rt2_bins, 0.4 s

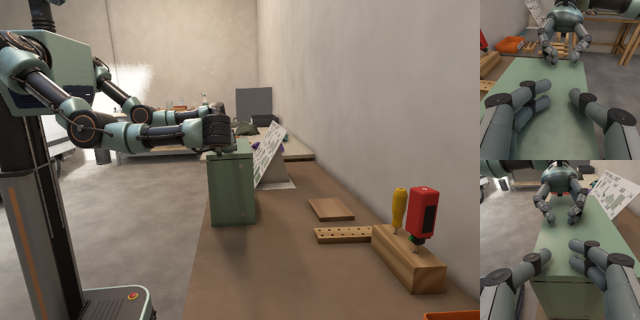R 611 -200 273, 2 93 -36, 100 -1 3, 21, tips 0 -20 145, 12 19 147, -12 19 146. L 616 -96 273, 1 -93 -36, -100 0 -2, 22, tips 0 20 146, 12 -19 147, -12 -19 146. Base. Camera 608 -1079 458, 7 96 -25, 100 -9 -4

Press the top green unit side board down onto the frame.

0 126 129 115 128 127 128 212 128 128 128 128 128 128 128 128 128 126 129 115 128 127 128 210 128 128 128 128 128 128 128 128 128 128 128 128
